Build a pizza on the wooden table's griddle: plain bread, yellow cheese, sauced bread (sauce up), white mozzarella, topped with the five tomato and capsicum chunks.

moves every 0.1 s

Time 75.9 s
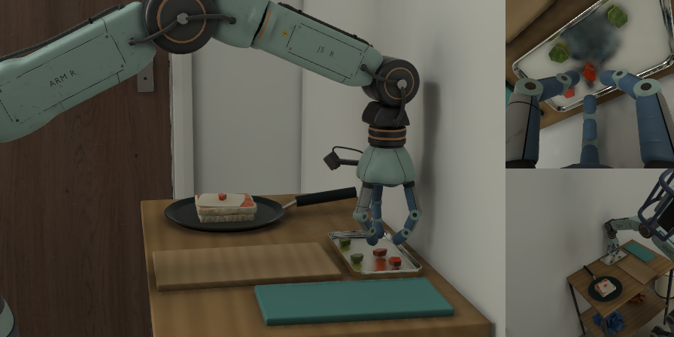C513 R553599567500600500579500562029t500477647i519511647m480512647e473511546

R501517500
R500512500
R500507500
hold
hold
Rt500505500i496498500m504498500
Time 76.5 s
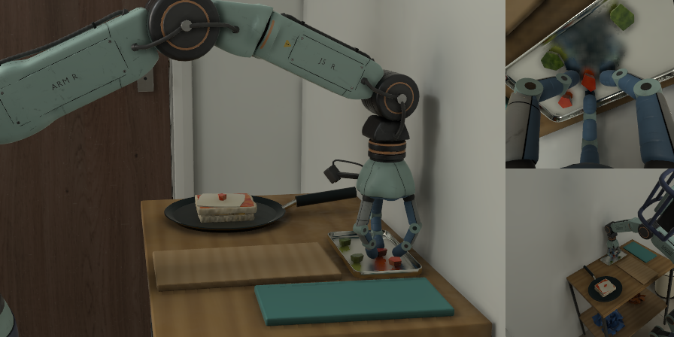C513 R554604567500600500579500562029t500478647i519511647m480512647e475514546

hold
Rt500505500i496498500m504497500
Rt500504500i496498500m504497500
Rt500502499i497498499m503498499
Rt500502499i497498499m503498499
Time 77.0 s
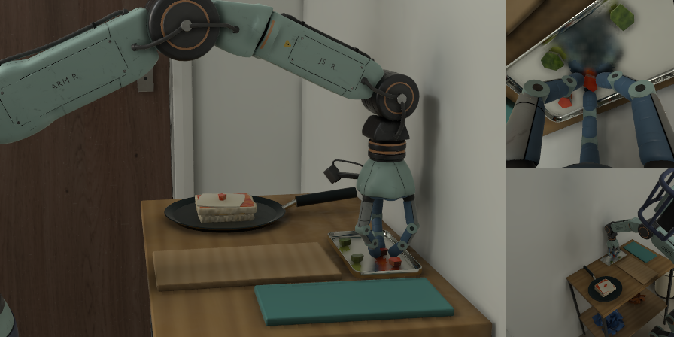C513 R553604567500600500579500562017t500484646i514509646m486508646e474514546

Rt500502499i497498499
hold
hold
R500491500
R500481500
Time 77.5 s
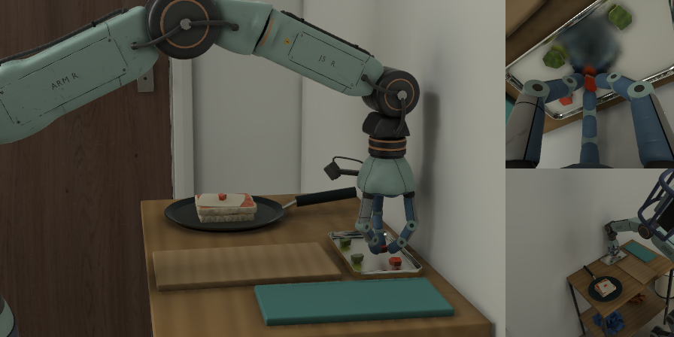C513 R553603567500600500579500562015t500484646i513508646m487507646e474513546

R500478500
R500482500
R500489500
hold
R500500500
hold
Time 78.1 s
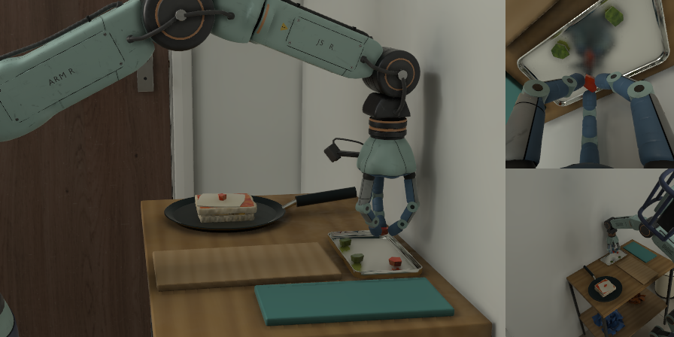C513 R553595567500600500579500562014t500484646i513508646m487507646e473510546

R498499502
R490496509
R480491517
R470487525500501500500
R464486530500502500500
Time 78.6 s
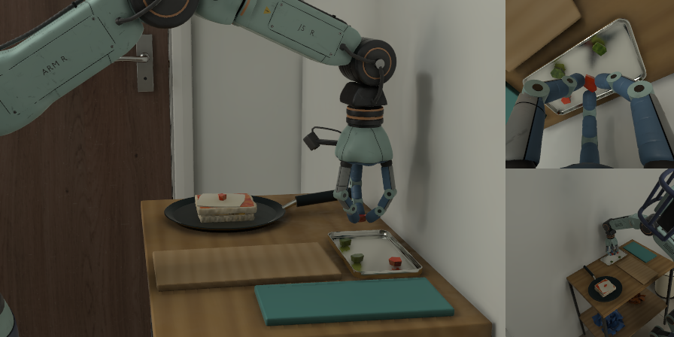C513 R543591576501600500579500561014t500484646i513508646m487507646e467502548

R461488532500502500500
R461491533500502501500
R460493534500502501500
R460496534500503500500
R460498533500503500500
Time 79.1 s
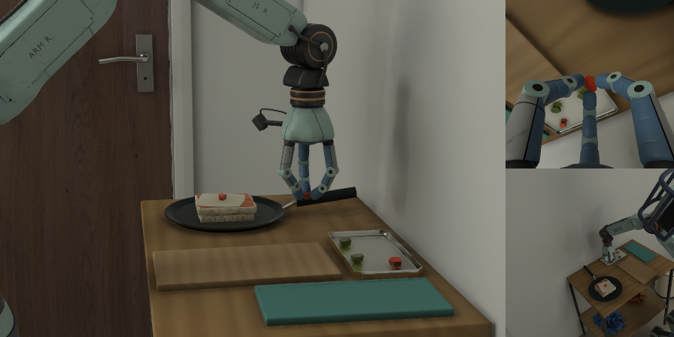C513 R521588594501600500582499557014t500484646i513508646m487507646e454490554

R459499534500503501500
R459500534500503501500
R460500534501503501500
R460500533501503501500
R462501532500503500500
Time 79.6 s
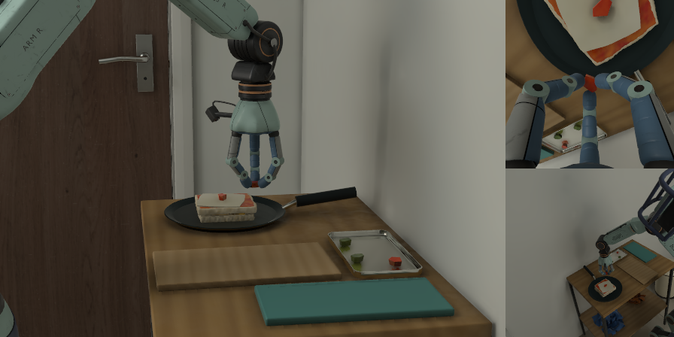C513 R498587613501600500585500552014t500484646i513508646m487507646e444484559

R469511526500503500500
R478521518
R489521509
R497515503
R500508500t500499500i500500499m499501500
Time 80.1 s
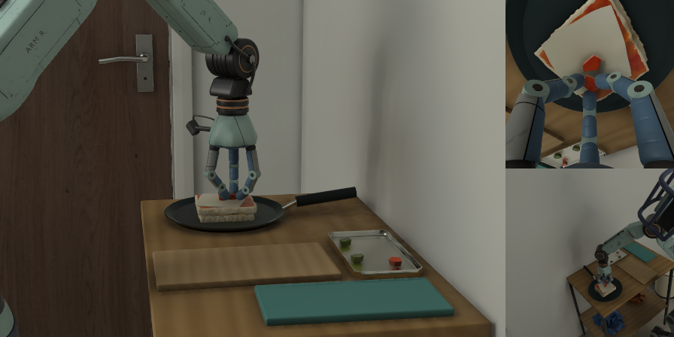C513 R490596619500600500586500550014t500484646i513508646m487507646e443486565

Rt500496500i504501500m496503500
R500499500t500494501i506503501m494504501
Ri506503501
Rt500497500
hold
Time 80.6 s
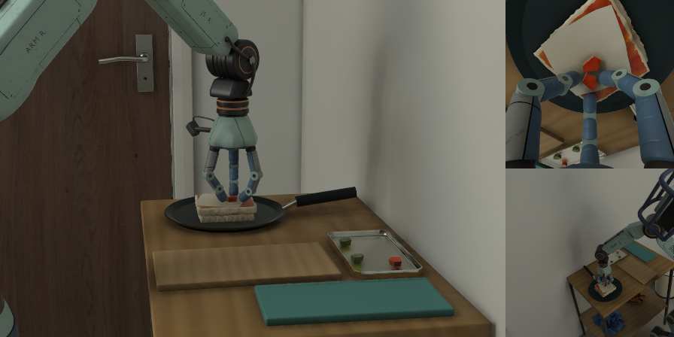C513 R490596619500600500586500550027t500478647i519511647m481511647e443486565

R501498499t500499500
R506489494
R513481488m499500500
R524485477
R534494468
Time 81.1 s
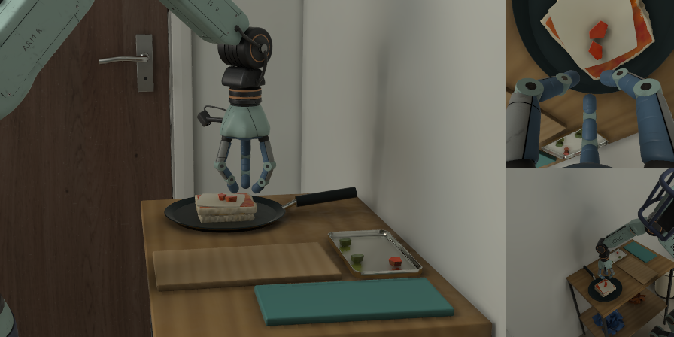C513 R498590612500600500586500550029t500478647i520511647m481511647e443485561

R539499464
R539500464
R538500464
R538501464
R539501463
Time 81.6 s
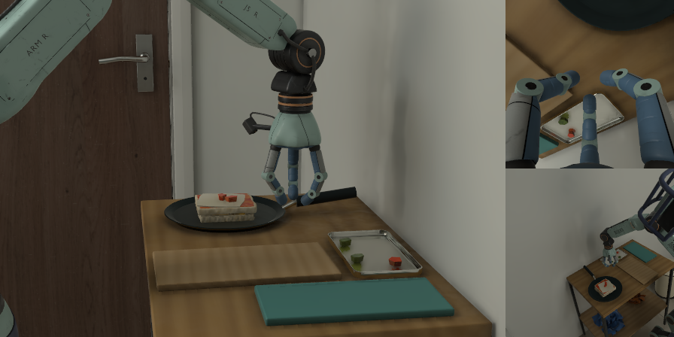C513 R518590594500600500586500550029t500478647i520511647m480511647e452488554

R538500464
R538500464
R539501464
R539501464
R538502464
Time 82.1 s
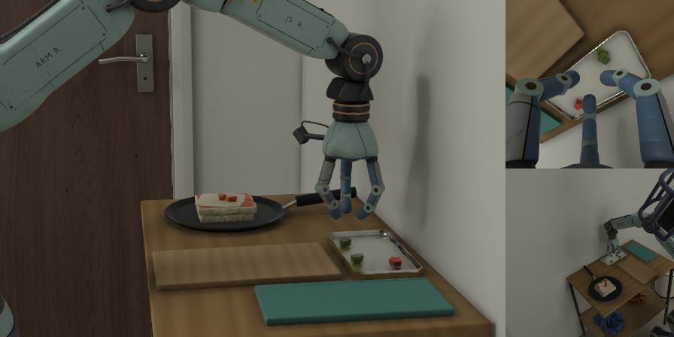C513 R541590572500600500586500550029t500478647i520511647m480511647e463497547

R537504465
R537506465
R530506472
R522505479
R511503489
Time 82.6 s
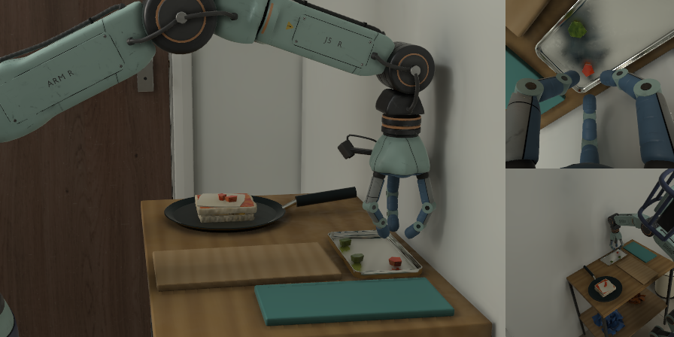C513 R557593557500600500586500550029t500478647i520511647m480511647e474511541

hold
hold
hold
R501509500
R501518499
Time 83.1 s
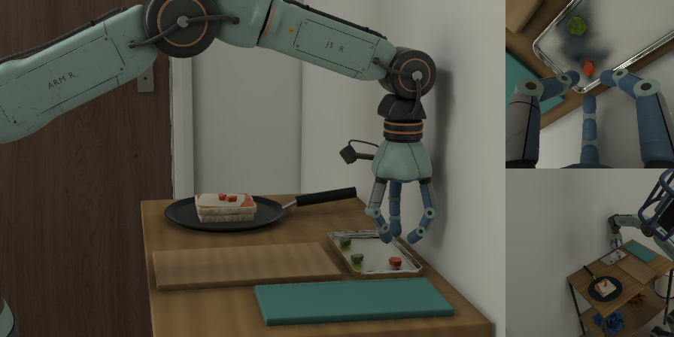C513 R558594557500600500586500550029t500478647i520511647m480511647e475512541

R501521499
R500520499
R500517499
R500512500
R500507500
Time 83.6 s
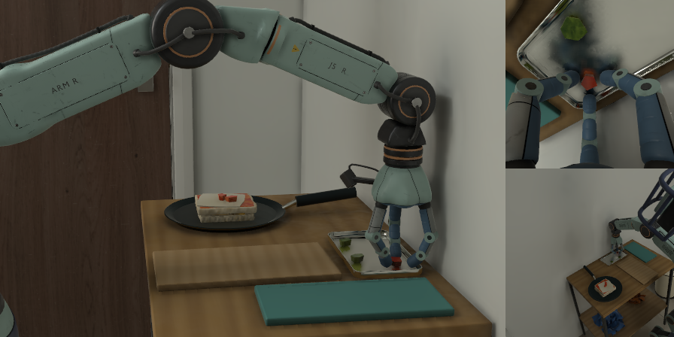C513 R558604556500600500586500550029t500478647i519511647m480511646e477516541

hold
Rm500501500
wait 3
R500500500t500505500i496497500m504499501
Rm504498500
Rt500505500i495497500m504498500
R500500500t500502499i497499499m503498499
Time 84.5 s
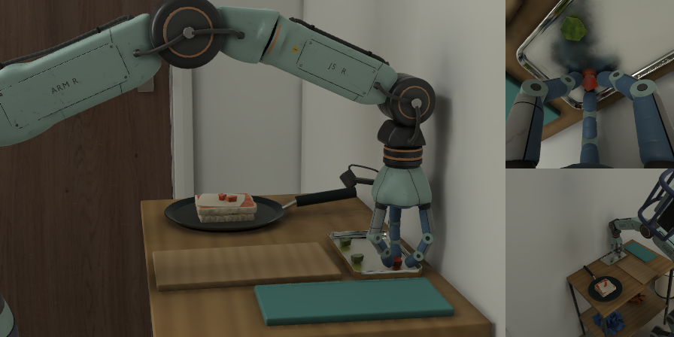C513 R558604556500600500586500550021t500482647i517509647m484510647e477516541

Rt500503499i497498499m503498499
Rm503498499
Ri498499499
hold
hold
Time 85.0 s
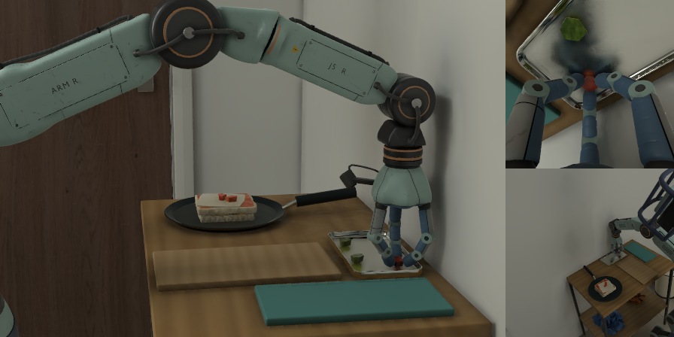C513 R558604556500600500586500550015t500484646i514508646m487508646e477516541

R500490500
R500481500
R500479500
R500482500
R500489500
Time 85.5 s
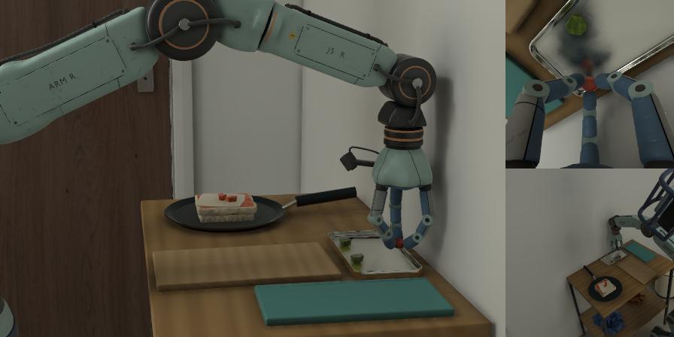C513 R558596556501600500586500550015t500484646i513508646m487508646e475513541

hold
hold
hold
R490497507
R480493516
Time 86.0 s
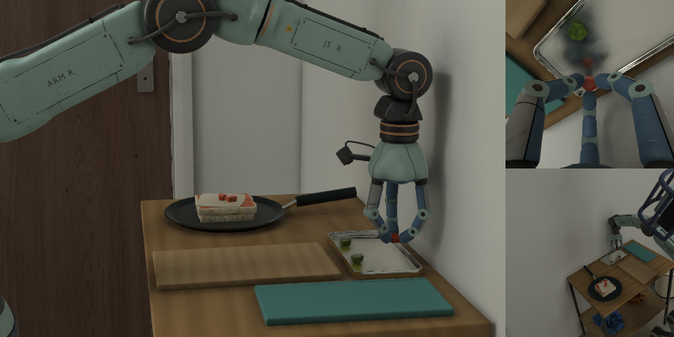C513 R555594558500600500586500550015t500484646i513508646m487508646e474511541

R471489524500499500500
R465488529
R462488531500498500500
R462490531500497501500
R462492530500497501500
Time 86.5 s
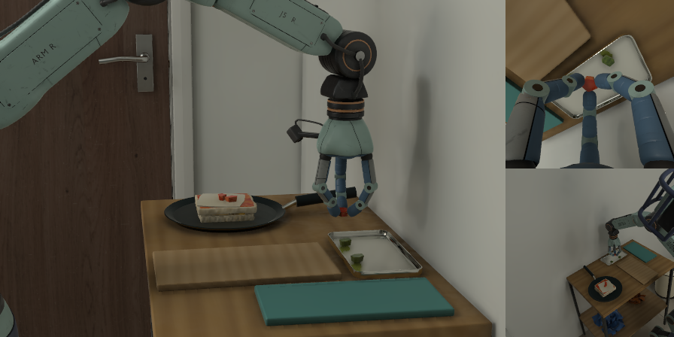C513 R535589574501600500585500553015t500484646i513508646m487507646e461495547

R462495531
R460497532500497501500
R461498531500496501500
R461499531501496500500
R461500532501496500500
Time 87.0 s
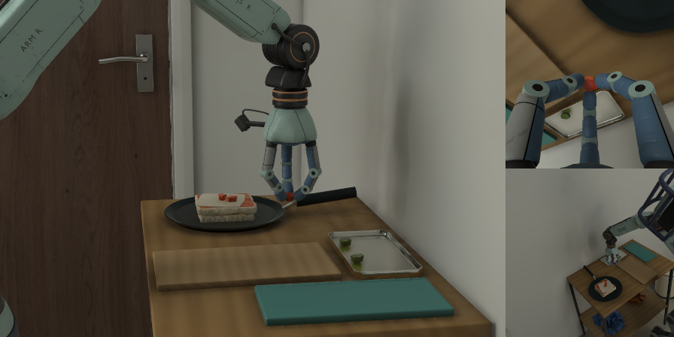C513 R513587591501600500581499559015t500484646i513508646m487507646e449485551

R461500532500496501500
R461500532500497501500
R461499531500497501500
R461499530500496501500
R461500531500496500500
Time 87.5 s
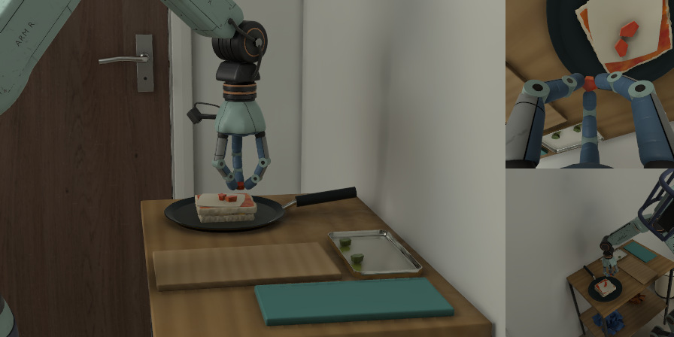C513 R492587609501600499577500564015t500484646i513508646m487507646e440480556

R463503530501497500500
R471512523501497501500
R481520515
R491521508
R497515503
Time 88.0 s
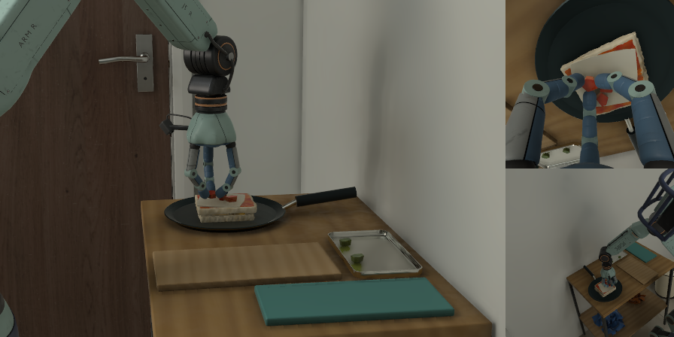C513 R480595618500600500574500567015t500484646i513508646m487507646e438482562

R500507500500500500500t500499500i501500500m499501500
Rt500496500i504502500m496502500
Rt500494501i506503501m494503501
Rm495503501
Rt500497500
